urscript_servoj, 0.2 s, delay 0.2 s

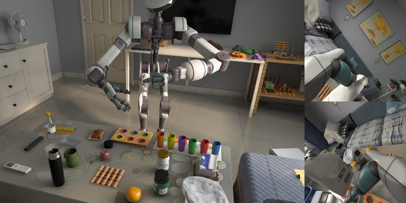R joints 64 39 -19 89 83 -66 44, 817 -221 380, -15 87 -46, 95 -1 -32, 119, tips 21 -12 152, 30 128 154, 6 127 154. L joints 99 35 -83 102 159 29 0, 847 -114 512, 27 -96 -6, -96 -27 0, 0, tips 16 -49 152, 26 -63 155, 8 -56 79. Torso joints 346. Camera 2145 -167 967, -91 7 -41, 6 100 3
servoj([1.1188, 0.6820, -0.3233, 1.5513, 1.4485, -1.1542, 0.7596]) # right
rq_move(0) # right
set_thumb([0.021, -0.012, 0.152]) # right
set_index([0.030, 0.128, 0.154]) # right
set_middle([0.006, 0.127, 0.154]) # right
servoj([1.7356, 0.6130, -1.4548, 1.7794, 2.7824, 0.5049, -0.0043]) # left
rq_move(255) # left
set_thumb([0.016, -0.049, 0.152]) # left
set_index([0.026, -0.063, 0.155]) # left
set_middle([0.008, -0.056, 0.079]) # left
set_torso([0.346])

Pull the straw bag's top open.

servoj([1.0955, 0.6820, -0.3067, 1.5688, 1.4484, -1.1225, 0.7429]) # right
rq_move(23) # right
set_thumb([0.021, -0.006, 0.153]) # right
set_index([0.030, 0.122, 0.155]) # right
set_middle([0.006, 0.122, 0.155]) # right
servoj([1.7441, 0.6159, -1.4589, 1.7906, 2.7925, 0.5144, -0.0078]) # left
set_thumb([0.024, -0.076, 0.141]) # left
set_index([0.031, -0.034, 0.141]) # left
